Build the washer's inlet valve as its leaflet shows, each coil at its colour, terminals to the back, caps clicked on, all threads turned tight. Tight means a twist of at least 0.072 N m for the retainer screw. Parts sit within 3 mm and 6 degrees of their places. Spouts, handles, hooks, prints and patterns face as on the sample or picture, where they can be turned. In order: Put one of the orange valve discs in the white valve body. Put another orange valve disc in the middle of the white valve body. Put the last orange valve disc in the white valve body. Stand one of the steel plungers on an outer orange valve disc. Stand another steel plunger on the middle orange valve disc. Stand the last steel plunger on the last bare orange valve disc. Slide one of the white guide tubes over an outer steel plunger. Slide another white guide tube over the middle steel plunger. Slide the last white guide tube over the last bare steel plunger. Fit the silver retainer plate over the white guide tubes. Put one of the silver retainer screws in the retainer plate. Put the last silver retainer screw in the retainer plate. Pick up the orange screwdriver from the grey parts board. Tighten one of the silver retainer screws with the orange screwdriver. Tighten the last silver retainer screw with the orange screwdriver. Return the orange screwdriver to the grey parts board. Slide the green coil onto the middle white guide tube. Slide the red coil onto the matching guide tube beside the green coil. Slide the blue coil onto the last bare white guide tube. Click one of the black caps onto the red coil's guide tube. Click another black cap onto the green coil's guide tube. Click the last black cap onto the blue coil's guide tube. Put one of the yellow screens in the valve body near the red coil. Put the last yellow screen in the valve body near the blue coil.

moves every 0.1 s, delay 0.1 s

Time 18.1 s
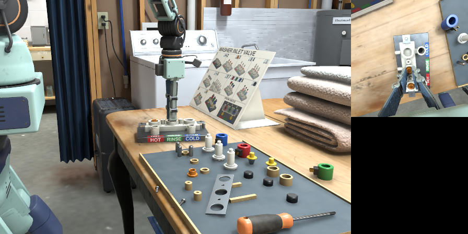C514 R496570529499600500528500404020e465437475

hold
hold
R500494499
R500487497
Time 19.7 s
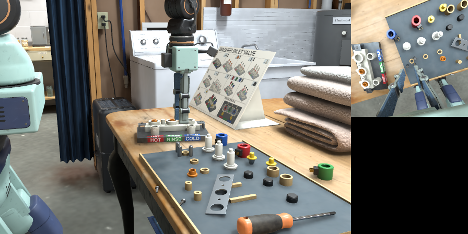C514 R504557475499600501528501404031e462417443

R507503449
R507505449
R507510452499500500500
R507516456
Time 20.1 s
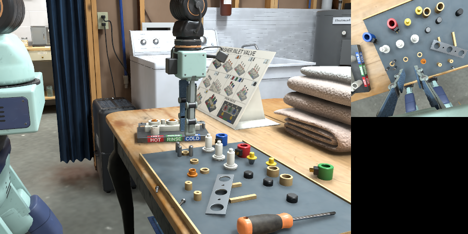C514 R508560453499600500528501404031e464416432

R504521466
R503524479
R502521490
R501515497
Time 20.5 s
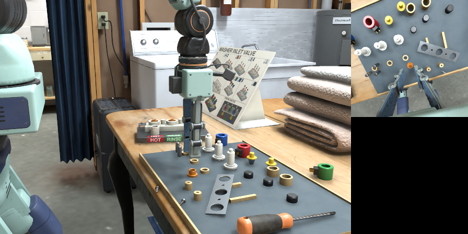C514 R509570443499600500528500404031e471421428

R500508500
R500503501
hold
R500500500
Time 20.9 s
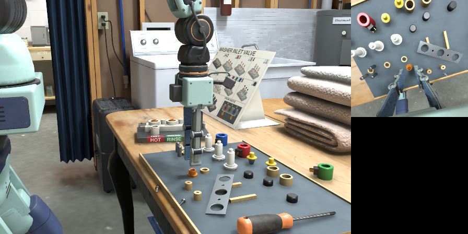C514 R509572443499600500528500404031e473423429

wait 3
R500503500
R500507500
R500511500
R500513500
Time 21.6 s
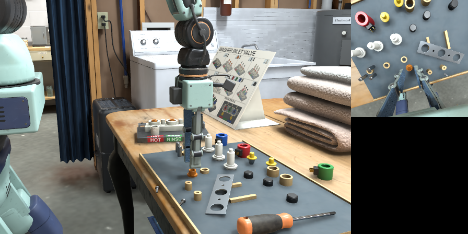C514 R509575443499600500528500404031e475424430

R500511501
R500507501
R500503500
R500501500
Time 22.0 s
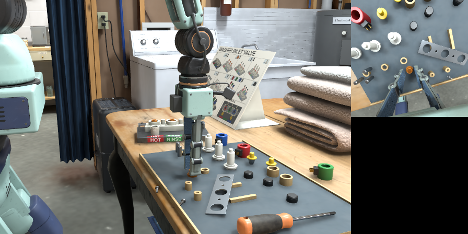C514 R509578443499600500528500404031e477427431

hold
R500500500500500500483
hold
hold
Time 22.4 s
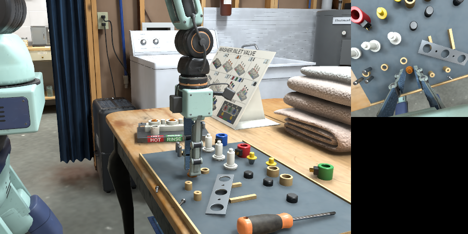C514 R509578443499600500528500404018e477427431

hold
R500499500
R500492501
R500482502501500500496
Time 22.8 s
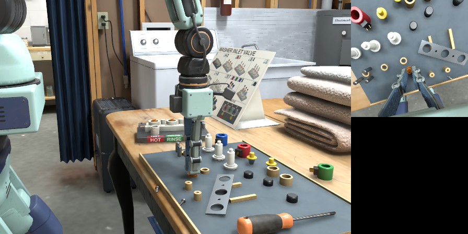C514 R509577443499600500528500404016e476426431

R500470506
R499463512
R500462524e475481503
R501467533e480487509
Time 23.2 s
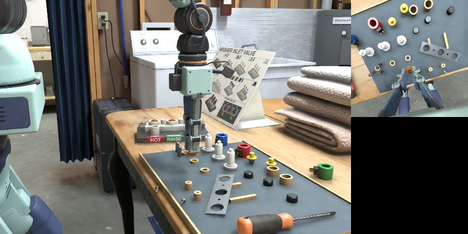C514 R509562449500600501528501404016e466417430

R502475542e487493515
R501482549e493498519
R501489553e499503522
R501494555
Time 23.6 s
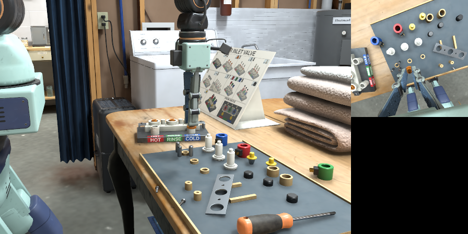C514 R509553469499600500528500404016e462416438

R501498554
R501500554
R501500554
R502500555
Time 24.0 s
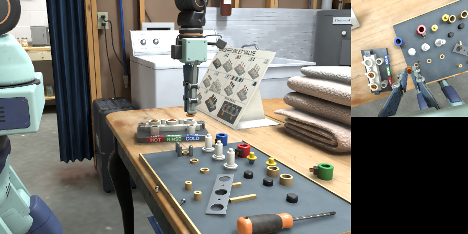C514 R510553493499600500528500404016e464421450

R502502554
R501504554
R501507554
R501511551
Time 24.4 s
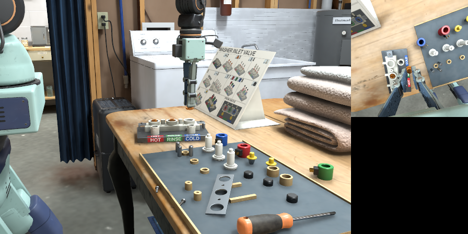C514 R510554517499600500528500404016e467430463

R501519543
R501523531501499499500
R501520517
R500513505
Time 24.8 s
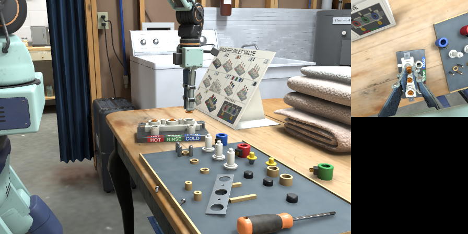C514 R510563531499600500529500404016e469440473

R500507500
hold
R501501500
hold
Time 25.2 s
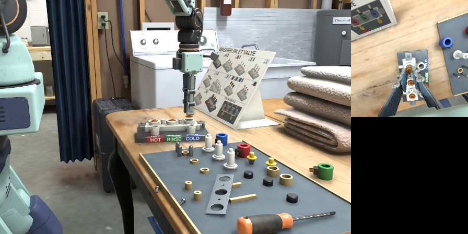C514 R510565531499600501529501404016e470441473

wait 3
R500502500
R500504499
R500505499499500501500
R500505499
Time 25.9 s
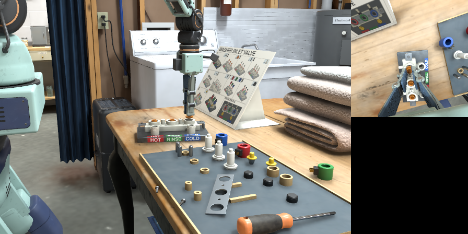C514 R510566531499600500529501404016e470442474

R500504500
R500504500
R500503500
R500503500
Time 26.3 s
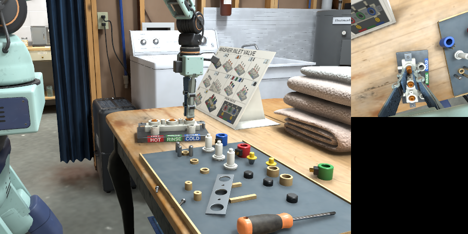C514 R510568531498600500529500404016e471443474

R500504500
R500504500
R500503500
hold
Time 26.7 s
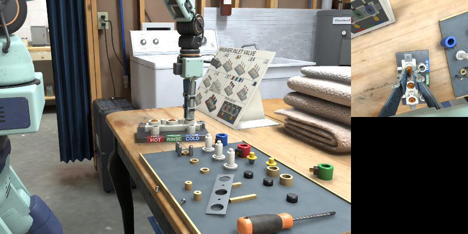C514 R510569531498600500529500404016e471444475

R500501500
hold
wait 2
R500500500500500500510
R500500500500500500506
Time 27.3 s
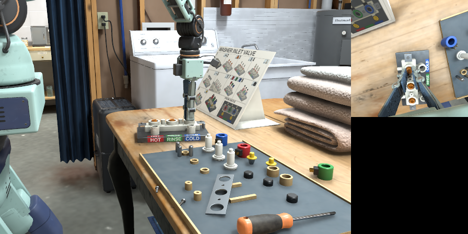C514 R510570531499600500529500404016e471444475

hold
hold
R500496499
R500490498
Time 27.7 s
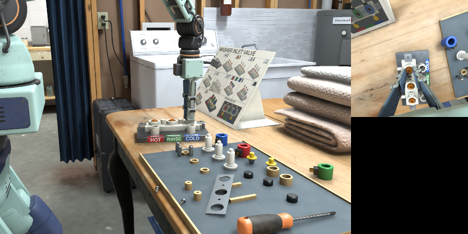C514 R510570531499600500529500404023e471444475

R500484490
R499482477
R499484464500500500503
R499489455
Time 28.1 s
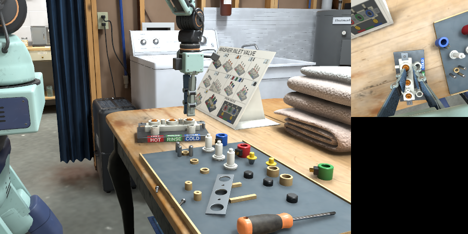C514 R510563524499600500529500404022e469435468

R499495451
R499498450
R499500448e501484470
R499501449
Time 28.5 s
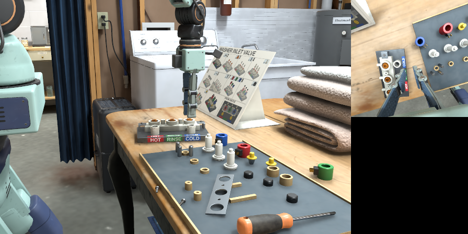C514 R510561503499600500529500404025e468427455

R499503450
R499505453
R499509459
R499513471
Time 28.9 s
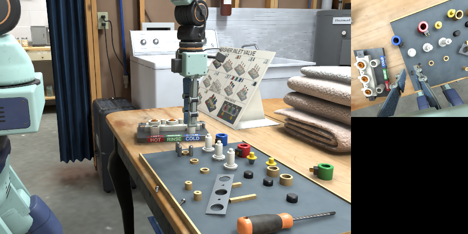C514 R510562481499600500529500404025e469423445

R500514484
R500512493
R500508498
R500504500
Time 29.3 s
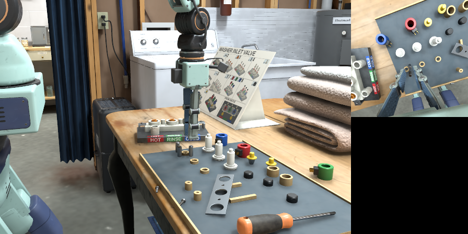C514 R509568475499600500529500404025e471425445

R500502500
R500501500
hold
hold
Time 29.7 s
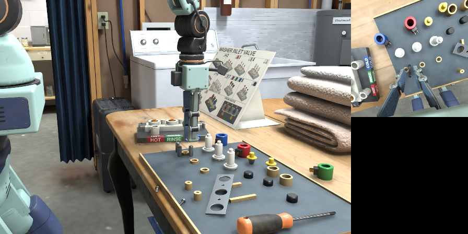C514 R509569475499600500529500404025e472425445

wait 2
R501504500
R501509500501500500500
R500514500
R500517500
R500514501
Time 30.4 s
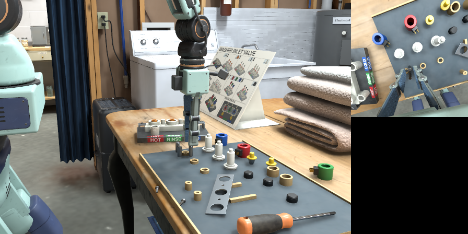C514 R510573475499600501529501404026e475428446

R500508500
R500503500
R500501500
hold
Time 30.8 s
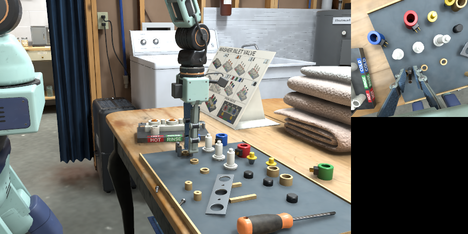C514 R510576475499600501529501404025e476430447

R500500500500500500483
hold
hold
hold
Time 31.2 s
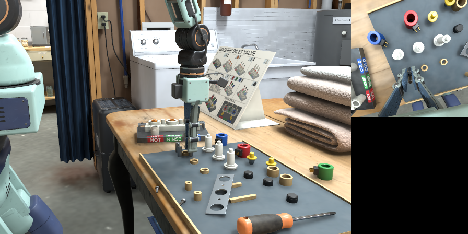C514 R510576475499600501529501404011e476430447

R500499500
R500491500
R499482502
R495472508
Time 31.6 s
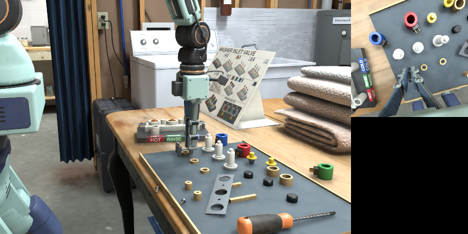C514 R510573476499600501529501404011e474427446

R491465515
R486467527
R481474538
R477483545
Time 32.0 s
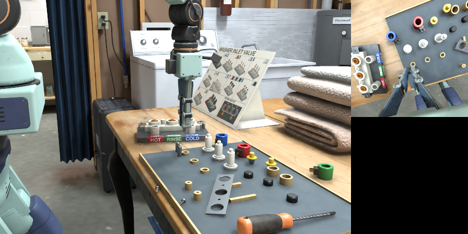C514 R503559487499600501529501404011e464420448

R476491547
R475497549500501500500
R474500551
R474502550
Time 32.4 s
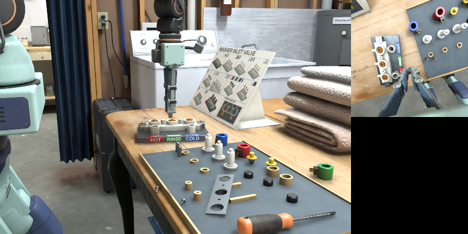C514 R492557507499600500528500404011e458421459

R475504548
R478508542
R483510534
R490511520
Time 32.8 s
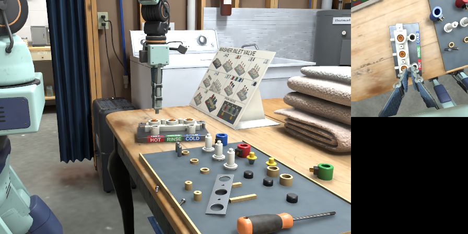C514 R482560526499600500528500404011e455426471

R496510508
R500507501
R501503500
R500501499
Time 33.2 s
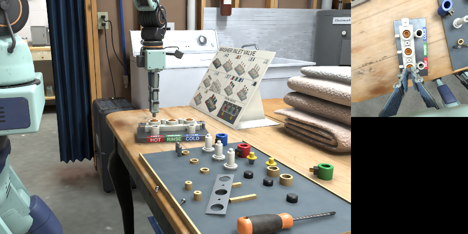C514 R481563528499600500528500404011e456428473

hold
R500500500
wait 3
R500501500
R500504500
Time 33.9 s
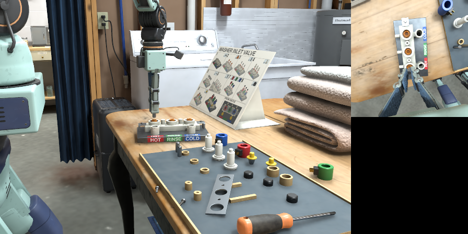C514 R481563528499600500528501404011e456429473

R501505500
R501505500
R500504499
R499503499
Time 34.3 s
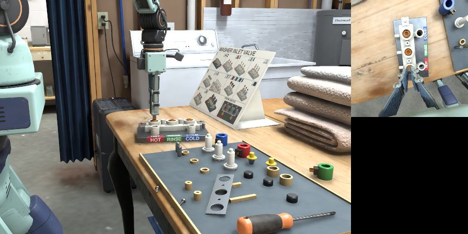C514 R482565528499600500528500404011e456430474

R500503500
R500504501
R500504500
R500503500
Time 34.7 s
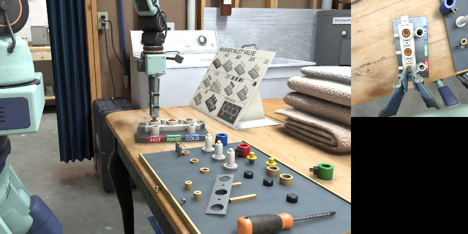C514 R481567528499600500528500404011e457431475

R500502500
R500502500
hold
R500501500
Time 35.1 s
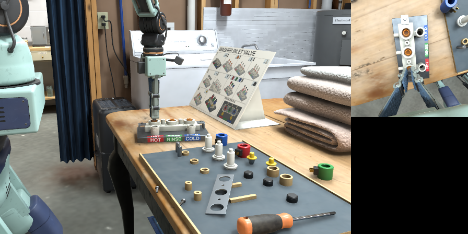C514 R481568528499600500528501404011e457431475

hold
hold
R500501500500500500509
hold
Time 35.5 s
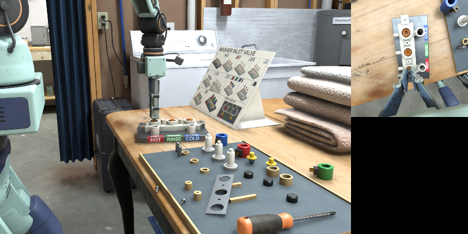C514 R481568528499600500528501404011e457431475

hold
hold
R500497500
R500490500
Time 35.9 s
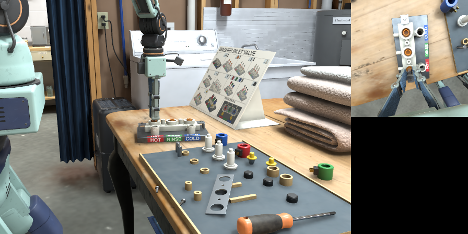C514 R481568528499600500528501404020e457431475

R501484497500499500500e499490489
R505482488500496500500
R510485476500492500500
R514489466500487500500
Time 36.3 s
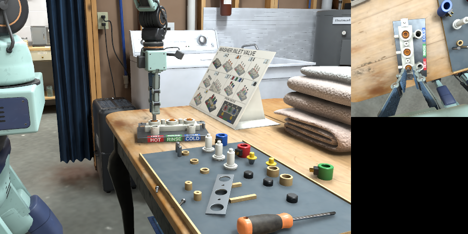C514 R483561524499600500532501405020e457426468

R516494460500483500505
R517498460500481500500
R516500463499481500500
R515501464499481500500
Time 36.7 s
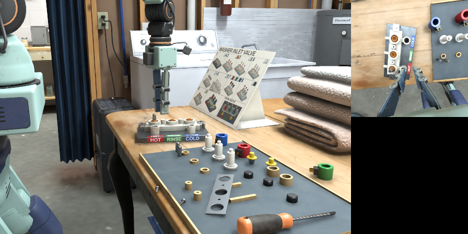C514 R490559508499600501555501417025e461422457

R515502463499481500500
R516504460499481500500
R516508460499482500500
R514515468500487500500
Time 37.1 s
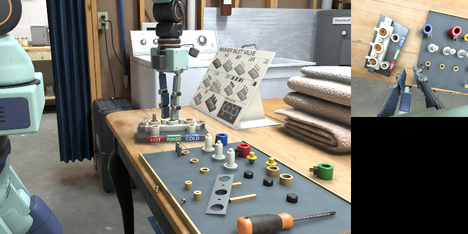C514 R498561489500600500579500438025e466421446

R510519477500491500500
R505517488
R501512497499499500500
R500507500
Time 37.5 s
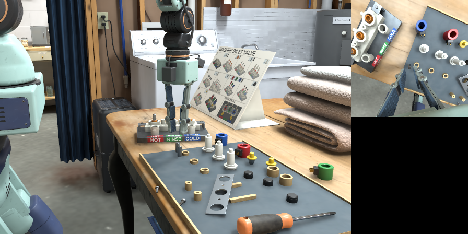C514 R501567483499600500583501445025e471424445

hold
R500500500
hold
hold
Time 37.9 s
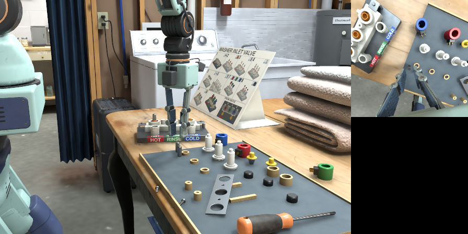C514 R501568483499600500583500445025e471425445

hold
hold
R499505500
R499509500
R499514500
